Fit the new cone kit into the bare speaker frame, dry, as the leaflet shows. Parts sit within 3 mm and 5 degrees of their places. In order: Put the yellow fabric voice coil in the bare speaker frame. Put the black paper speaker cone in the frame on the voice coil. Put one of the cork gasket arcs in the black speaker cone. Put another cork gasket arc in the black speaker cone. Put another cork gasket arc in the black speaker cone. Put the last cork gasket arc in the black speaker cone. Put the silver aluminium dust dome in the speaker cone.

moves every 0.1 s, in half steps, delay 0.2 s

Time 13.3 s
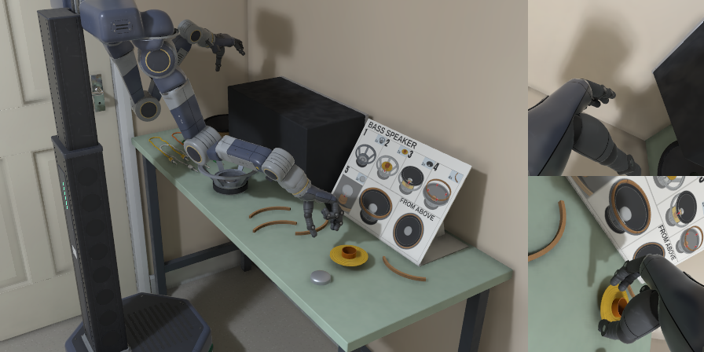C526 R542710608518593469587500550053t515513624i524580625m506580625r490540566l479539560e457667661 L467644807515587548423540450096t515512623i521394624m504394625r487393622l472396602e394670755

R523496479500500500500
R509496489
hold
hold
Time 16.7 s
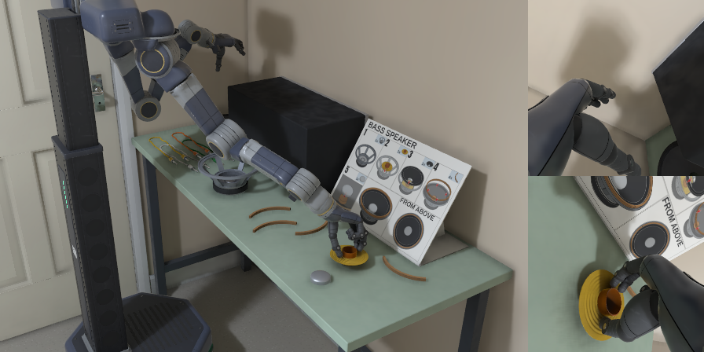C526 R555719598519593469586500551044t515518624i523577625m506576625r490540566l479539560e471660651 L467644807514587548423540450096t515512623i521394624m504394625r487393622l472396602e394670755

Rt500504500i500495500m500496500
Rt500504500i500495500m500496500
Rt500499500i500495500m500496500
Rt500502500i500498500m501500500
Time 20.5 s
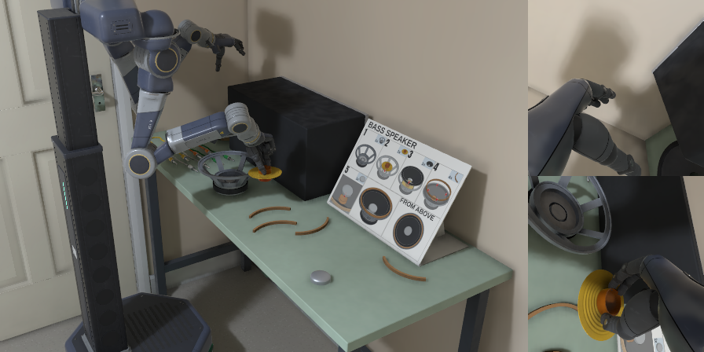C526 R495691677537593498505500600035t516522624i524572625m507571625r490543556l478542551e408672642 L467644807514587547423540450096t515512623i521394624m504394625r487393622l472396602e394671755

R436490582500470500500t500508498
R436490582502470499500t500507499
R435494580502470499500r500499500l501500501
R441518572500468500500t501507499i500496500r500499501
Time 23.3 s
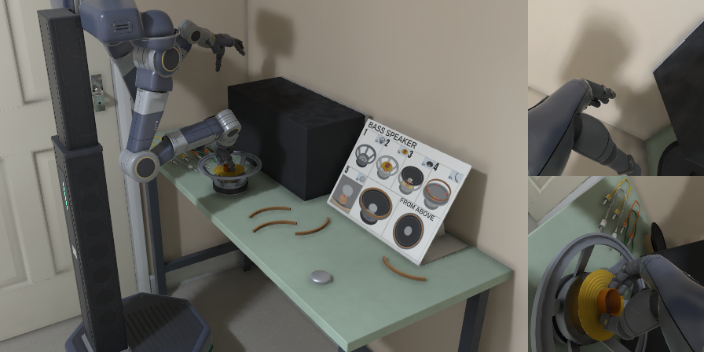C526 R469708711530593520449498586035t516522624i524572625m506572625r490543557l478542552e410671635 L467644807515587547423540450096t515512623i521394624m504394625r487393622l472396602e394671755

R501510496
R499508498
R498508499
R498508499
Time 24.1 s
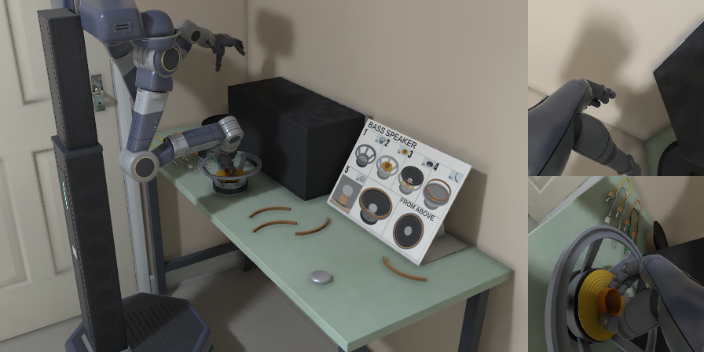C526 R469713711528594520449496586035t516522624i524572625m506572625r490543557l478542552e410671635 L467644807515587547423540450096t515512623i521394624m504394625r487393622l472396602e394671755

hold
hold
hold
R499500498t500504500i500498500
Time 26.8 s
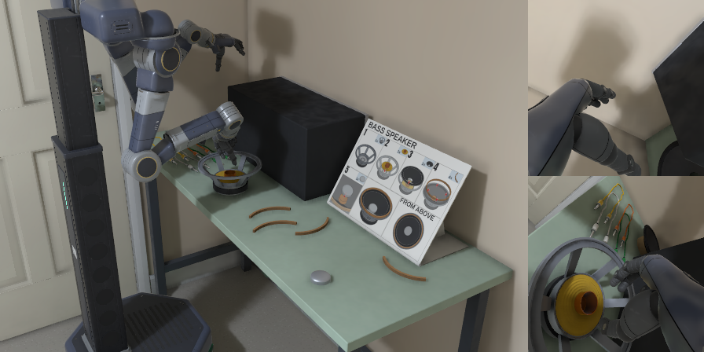C526 R469701711528594520449496586049t515515625i524579625m506578625r490540566l479540559e411672637 L467644807515587547423540450096t515512623i521394624m504394625r487393622l472396602e394671755

Li501500500m501500500r500518501l500505503
Li502500500r501548490l503533506
Li502500500m502500500r502562461l507560489
Lr502543450l507557460
Lr501517459l502529455
Ll500504471
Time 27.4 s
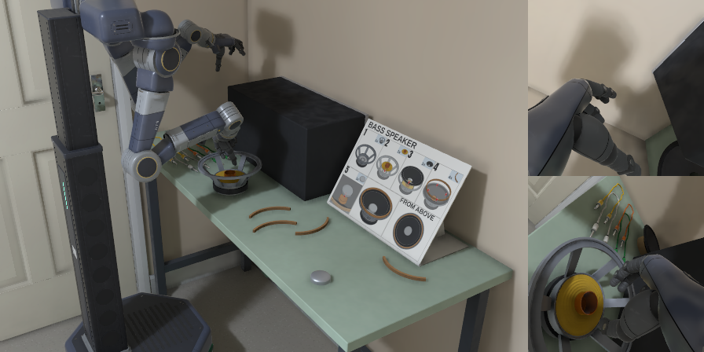C526 R469701711528594520449496586049t515515625i524579625m506578625r490540566l479540559e411672637 L467644807515587547423540450096t515512623i523394624m506394625r489453597l477446601e394671755

Lr501500494l500498489
L498502501r501500498
L501520510497504497500r500500498
L502542522496508493500l501500499
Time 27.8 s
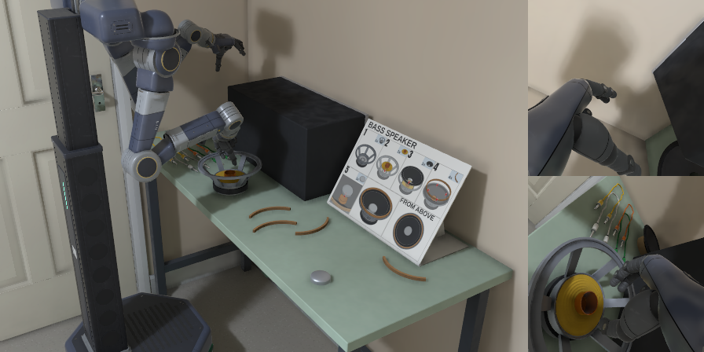C526 R469701711528594520449496586049t515515625i524579625m506578625r490540566l479540559e411672637 L467644807515587548423540450096t515512623i523394624m506394625r490460568l478461561e394671755

L501562533493512491500
L502576539493516490500
L506588544492518488500
L507594548490518488500
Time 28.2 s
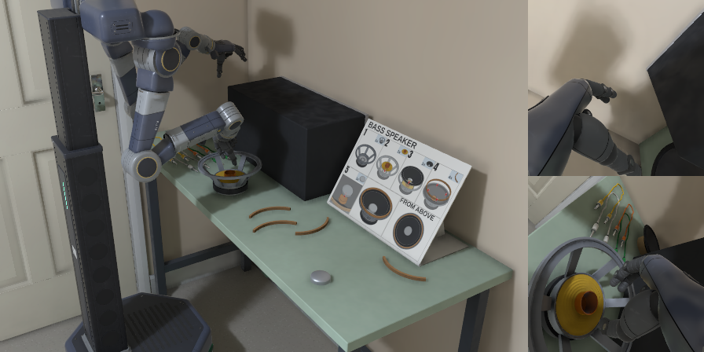C526 R469701711528594521449496586049t515515625i524579625m506578625r490540566l479540559e411672637 L468655813522588543422542454096t515512623i523394624m506394625r490460566l479461560e385673751

L506596550490518488500
L506596550490518486500
L507592548490518486500
L505586546492516488500
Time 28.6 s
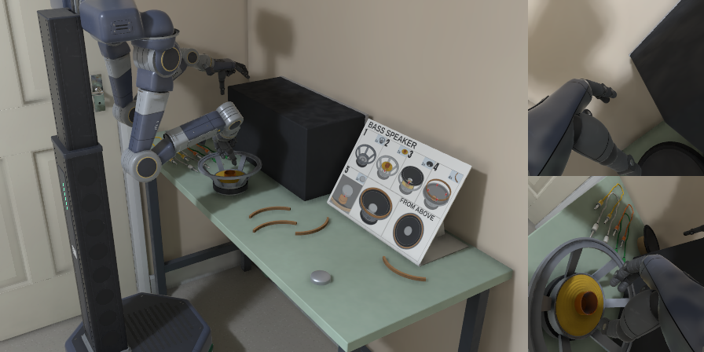C526 R469701711528594520449496586049t515515625i524579625m506578625r490540566l479540559e411672637 L471676823535588532419546462096t515512623i523394624m506394625r490460566l479461560e380674750

L505572540493514490500
L504558530493512491500
L503542520496508493500
L501528512498506494500
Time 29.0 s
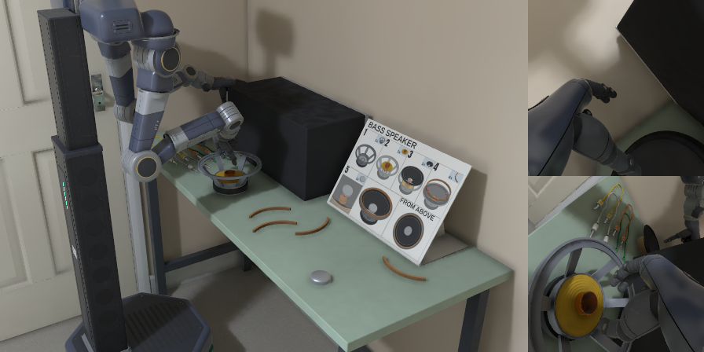C526 R469701711528594520449496586049t515515625i524579625m506578625r490540566l479540559e411672637 L473695833546586521420550468096t515512623i523394624m506394625r490460566l479461560e382673755

L500514506
hold
hold
hold
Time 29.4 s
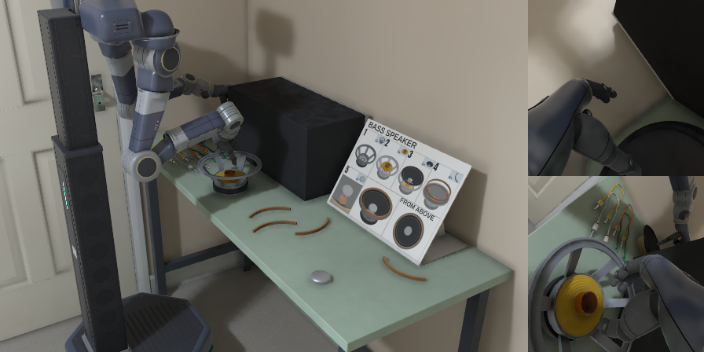C526 R469701711528594520449496586049t515515625i524579625m506578625r490540566l479540559e411672637 L473700835549585518420552470096t515512623i523394624m506394625r490460566l479461560e383673757

hold
hold
L501498496
hold
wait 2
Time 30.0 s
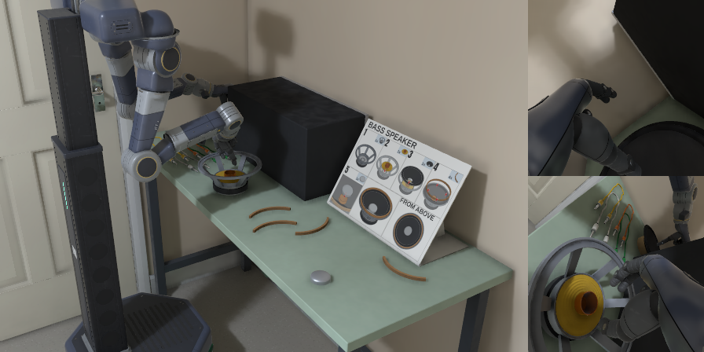C526 R469701711528594520449496586049t515515625i524579625m506578625r490540566l479540559e411672637 L473700835549585518420552471096t515512623i523394624m506394625r490460566l479461560e383673757

L498516499
L496534501
L496540501
L496538501500500500500
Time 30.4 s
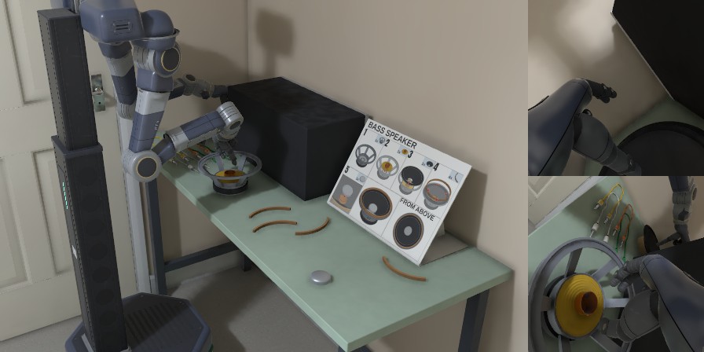C526 R469701711528594520449496586049t515515625i524579625m506578625r490540566l479540559e411672637 L473703835549585518420552471096t515512623i523394624m506394625r490460566l479461560e383673757

L498536499
L498534501
L498532499
L499530498
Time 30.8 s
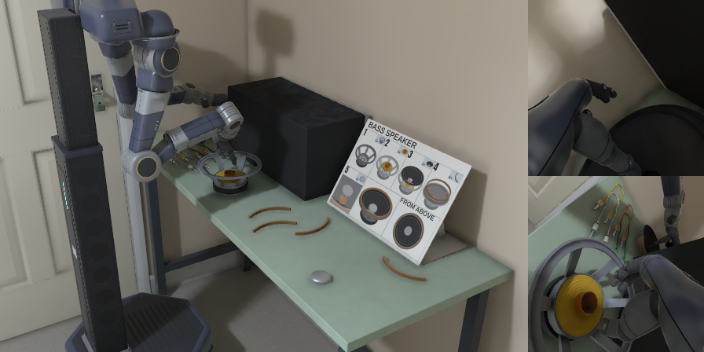C526 R469701711528594520449496586049t515515625i524579625m506578625r490540566l479540559e411672637 L473712835549585518420552471096t515512623i523394624m506394625r490460566l479461560e384672758

L499526498
L499520498
L498510499
hold
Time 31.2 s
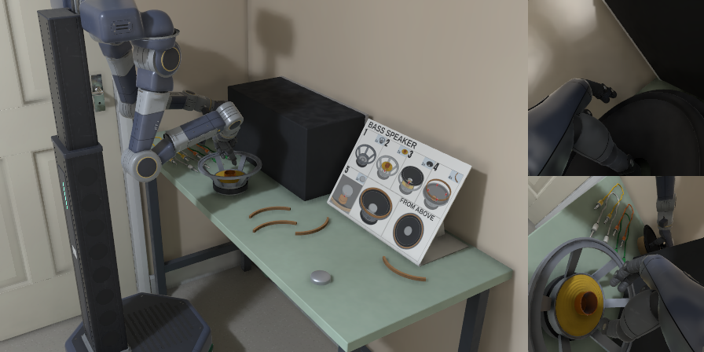C526 R469701711528594520449496586049t515515625i524579625m506578625r490540566l479540559e411672637 L473718835549585518420552471096t515512623i523394624m506394625r490460566l479461560e385672759

hold
L499504498
hold
L499506498
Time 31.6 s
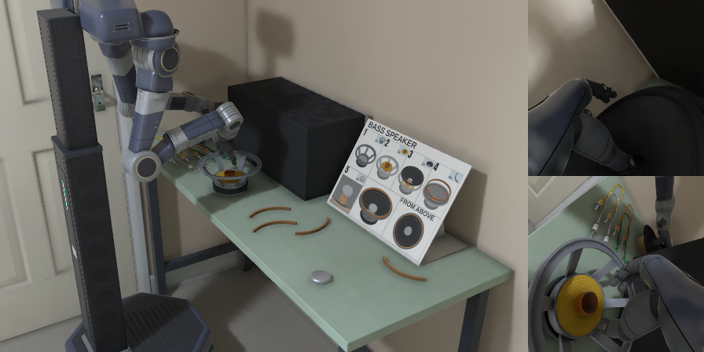C526 R469701710528594521449496586049t515515625i524579625m506578625r490540566l479540559e412672637 L473719836549585518420552470096t515512623i523394624m506394625r490460566l479461560e385672759

L501508498
Lt499495501i500508501m500505500
L499508498499502498500
Li501507501m500505500
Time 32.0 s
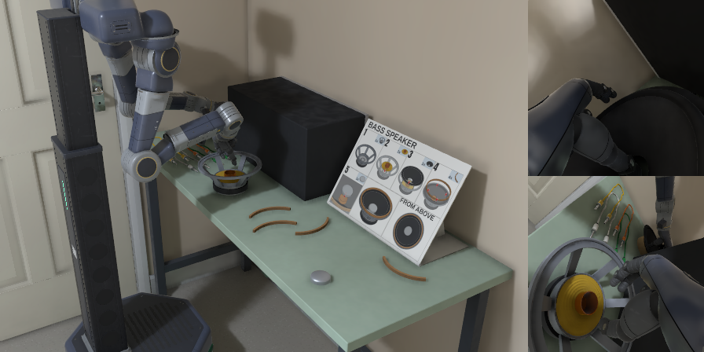C526 R469701710528594521449496586049t515515625i524579625m506578625r490540566l479540559e412672637 L473719836548586518420552470096t515513623i523397625m506395625r490460566l479461560e385672759

Lt500490502i501505500m500505500
L501508498501500498500t499489502i500505500m500505500
Li500504500m500505500
Lt500492501i500505500m500505500
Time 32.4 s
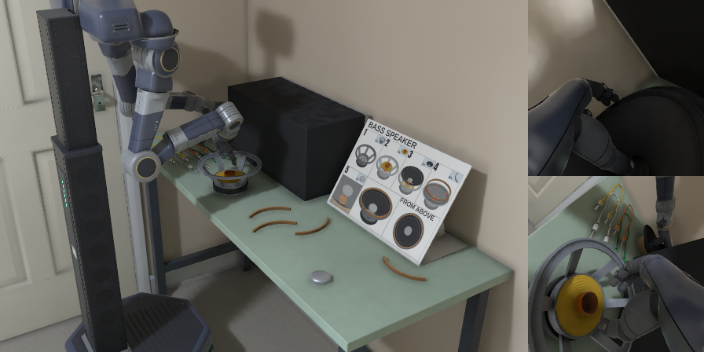C526 R469701710528594521449496586049t515515625i524579625m506578625r490540566l479540559e412672637 L473719836548586517419551470089t515508624i524406625m506402625r490460566l479461560e386672760

Lt500499500i500499500m500505500
Li500499500m500505500
Lm500505500
Lt500494501i500503500m500501500
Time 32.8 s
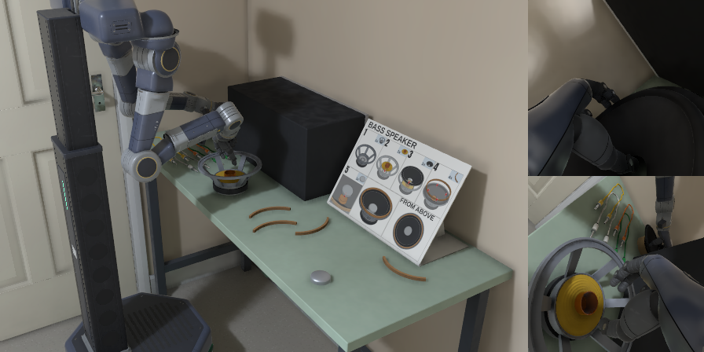C526 R469701711528594520449496586049t515515625i524579625m506578625r490540566l479540559e412672637 L473719836548586518420552470083t515505624i524406625m506408625r490460566l479461560e386672760

Lt500489502i500505501m500502500r500500497l500500498
Lt500488502m500503500
Lt501489501i499504500r500500497l501500497
Li499505500m500504500r500500497
Lr500500497l501499497
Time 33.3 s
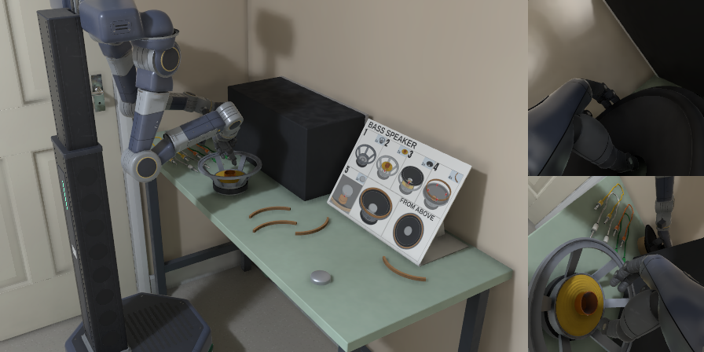C526 R469701711528594520449496586049t515515625i524579625m506578625r490540566l479540559e412672637 L473719836549586518420552470080t515503624i524407626m506408625r490460563l479461557e386672759

Lr500500497
hold
Lr500499497l500500498e507498496
hold
R500498500 Le512498492
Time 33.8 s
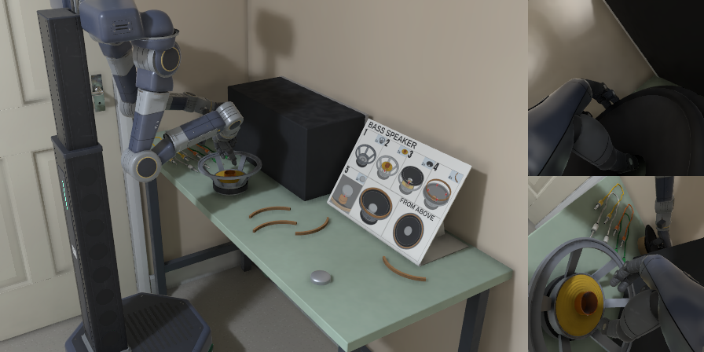C526 R469701711528594520449496586049t515515625i524579625m506578625r490540566l479540559e412672637 L473719836549586518420552471080t515503624i524408625m506408625r490460560l479460554e386672759

R500484500 Lr500499498l500499498
R499470498 L499498496
R499466498 L499494498
R498470501 L499488498r500499499l500499499
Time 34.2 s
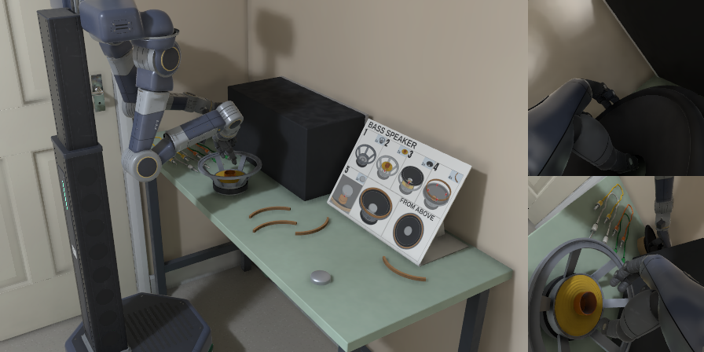C526 R469698711528594521449496586049t515515625i524579625m506578625r490540566l479540559e412672638 L473719836549586518420552471080t515502624i524408625m506408625r490459557l478459552e388672758

R498482499 L499478498
L497472497
L497466497r499499499
L499458498
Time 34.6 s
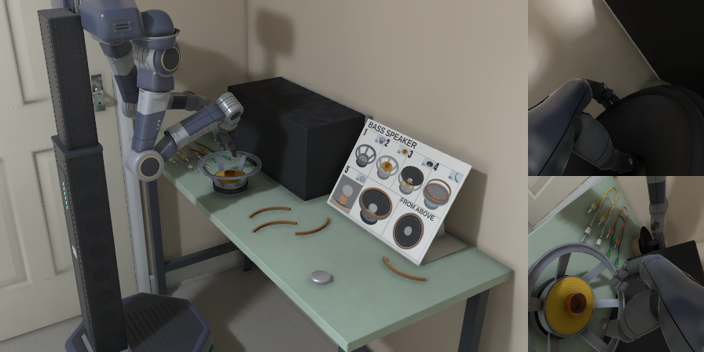C526 R469693711528594520449496586049t515515625i524579625m506578625r490540566l479540559e413672639 L473716836549585518420552471080t515502624i524408625m506408625r490458556l478458551e387672757

L495440495
L489422491
L484406488
L484396486
